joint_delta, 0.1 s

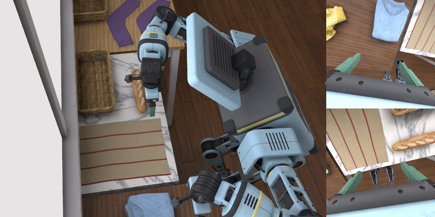R joints 144 23 -87 101 -69 98 -101, 464 -65 188, 0 0 -100, 0 -100 0, 110. L joints 39 111 17 120 125 -90 36, 376 381 213, 6 -15 -99, 2 -99 15, 110. Torso joints 299. Base. Camera 590 803 1389, -12 -56 -82, -99 14 4

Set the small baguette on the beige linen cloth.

R500500500500500500500500 L577445421505480491466500 B500500500
